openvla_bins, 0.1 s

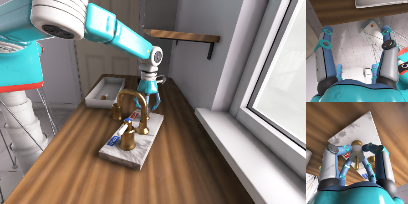R -28 23 626, -8 89 44, -4 44 -90, 36, tips 0 -25 122, 24 0 123, 0 25 123, -25 0 122. L -430 -408 933, -9 90 44, 67 38 -64, 126, tips 0 73 123, 73 0 123, 0 -73 123, -73 0 123. Base. Camera 379, 9 -89 -44

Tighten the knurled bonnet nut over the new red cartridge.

128 128 128 131 90 109 76 128 128 128 129 128 128 128 129 128 128 128 128 128 128 128 128 128 128 255 128 128 128 128 128 128 128 128 128 128 128 128 128 128 128
